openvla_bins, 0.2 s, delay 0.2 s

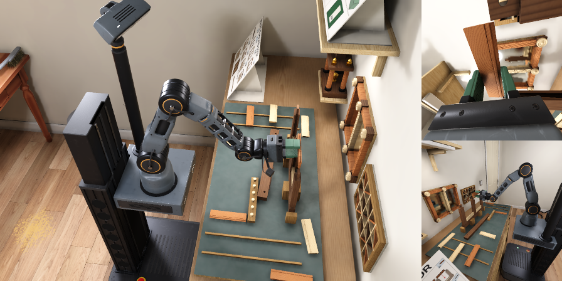R 311 29 1401, 98 -2 -21, 16 70 69, 35. Base. Camera 1322, -3 -70 -72

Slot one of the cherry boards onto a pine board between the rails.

128 134 134 128 128 128 68 128 128 128
